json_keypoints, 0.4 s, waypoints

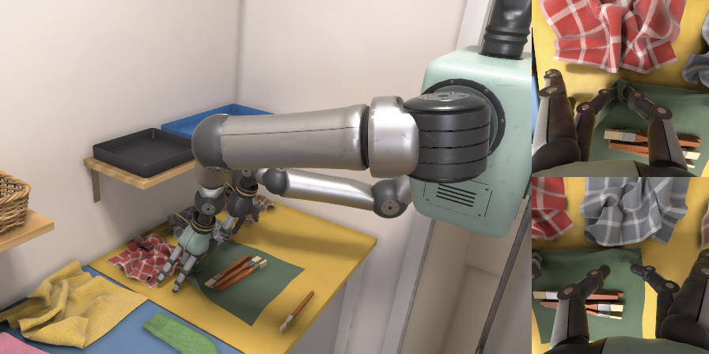R 629 -72 861, 27 0 -96, 6 -100 2, 29, tips 0 -24 145, 23 103 129, 0 22 146, -23 102 129. L 641 95 827, 28 -1 -96, 5 -100 2, 0, tips 0 12 146, 23 -87 142, 0 -5 147, -23 -77 145. Base. Camera -24 854 1549, 47 -79 -41, -84 -54 8
{"right": {"points": [596.6, -72.4, 976.9, 627.1, -48.0, 860.9, 630.0, -96.7, 861.7], "thumb": [0.0, -24.1, 144.9], "index": [23.0, 103.0, 128.9], "middle": [0.0, 22.4, 146.4], "ring": [-23.0, 102.2, 129.2]}, "left": {"points": [607.6, 96.3, 941.7, 641.9, 85.5, 826.8, 640.9, 105.5, 826.4], "thumb": [0.0, 11.6, 146.3], "index": [23.0, -86.7, 141.6], "middle": [0.0, -5.0, 147.1], "ring": [-23.0, -77.4, 145.4]}, "base": [0.0, 0.0, 0.000]}

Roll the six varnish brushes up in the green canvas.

{"right": {"points": [545.7, -72.8, 989.2, 567.5, -49.1, 871.1, 582.7, -95.2, 874.7], "index": [23.0, 103.1, 129.3], "middle": [0.0, 22.1, 146.3], "ring": [-23.0, 102.5, 128.9]}, "left": {"points": [607.4, 96.3, 941.9, 641.7, 85.5, 827.0, 640.7, 105.5, 826.6], "thumb": [0.0, -4.4, 139.2], "index": [23.0, -87.6, 140.6], "middle": [0.0, 14.4, 136.8], "ring": [-23.0, -76.9, 145.2]}, "base": [0.1, 0.1, 0.000]}
